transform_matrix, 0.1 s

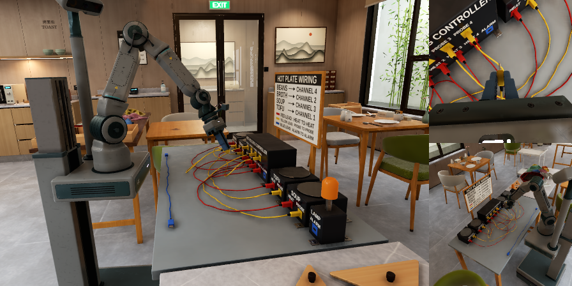R 526 6 146, 44 -23 -87, -45 -89 1, 12. Base. Camera 434 -1094 441, 4 97 -24, 100 -5 -3
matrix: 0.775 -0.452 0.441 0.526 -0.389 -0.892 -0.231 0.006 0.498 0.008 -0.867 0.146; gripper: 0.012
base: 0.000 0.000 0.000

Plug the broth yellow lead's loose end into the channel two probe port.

matrix: 0.831 -0.299 0.470 0.543 -0.258 -0.954 -0.152 0.048 0.494 0.005 -0.870 0.145; gripper: 0.000
